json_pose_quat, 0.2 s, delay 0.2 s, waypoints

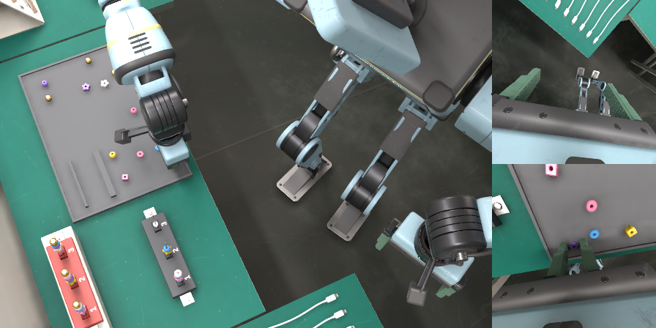R 476 -220 820, 1 0 -100, -42 -91 -1, 22. L 426 284 1056, 0 0 -100, 0 -100 0, 110. Base. Camera 833 216 2099, -32 -22 -92, -64 76 4
{"right": {"position": [0.476, -0.220, 0.820], "rotation": [0.002, -0.976, 0.216, -0.003], "gripper": 0.022}, "left": {"position": [0.426, 0.284, 1.056], "rotation": [0.000, -1.000, 0.000, 0.000], "gripper": 0.110}, "base": [0.000, 0.000, 0.000]}

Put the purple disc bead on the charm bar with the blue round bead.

{"right": {"position": [0.475, -0.220, 0.820], "gripper": 0.019}}
